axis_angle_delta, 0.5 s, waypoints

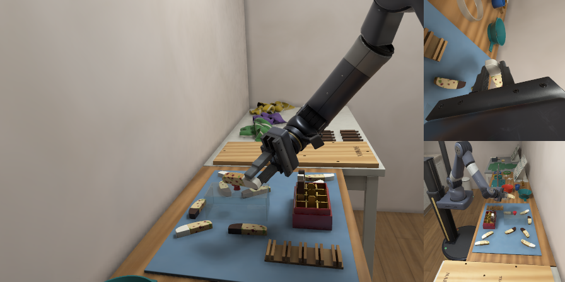R 541 -57 174, 50 74 -45, 18 41 89, 26. Base. Camera 360 604 463, 37 -89 -27, -93 -36 -8

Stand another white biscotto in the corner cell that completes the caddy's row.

position: -2.6 -4.4 2.9; rotation: 0.62 0.40 -0.68 50.4; gripper: 2.4
base: 0.0 0.0 0.0
